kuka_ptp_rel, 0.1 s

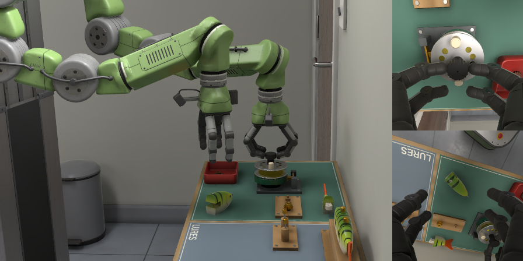R joints -22 -7 68 50 57 -144 -45, 492 -30 926, 0 0 -100, -57 82 0, 86, tips 19 -51 146, 18 51 146, -18 51 147, -18 -51 147. L joints -6 5 59 33 38 -121 61, 563 162 856, -2 7 -100, -97 -23 0, 26, tips 19 21 130, 18 -21 130, -18 -20 130, -18 21 130. Torso joints 734. Base. Camera 1024 -1315 1359, -40 88 -27, 92 40 -4

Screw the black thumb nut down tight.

R: GRIP(86.3)
L: PTP_REL {A1 0.17, A2 -0.27, A3 1.99, A4 -2.67, A5 0.51, A6 0.49, A7 12.43}
L: GRIP(21.6)
L: SET_index({index_x 0.0, index_y -4.6, index_z 0.4})
L: SET_middle({middle_x 0.0, middle_y 1.5, middle_z 0.6})
